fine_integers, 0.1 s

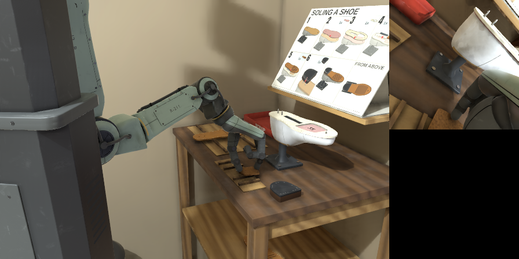R 400 -341 810, -13 -6 -99, 32 -95 2, 19, tips 19 30 149, 20 85 150, 8 52 90, -14 49 80. Camera -494 -342 1236, 93 16 -33, 16 -99 -3
39986,-34081,80975,30538,4963,-2159,1902,1908,3039,14877,1956,8471,15028,780,5232,8951,-1363,4872,7993

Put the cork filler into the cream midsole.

39950,-34050,80823,30549,4968,-2179,1689,2006,3067,14883,1955,8280,15029,771,5245,8892,-1361,4872,8003
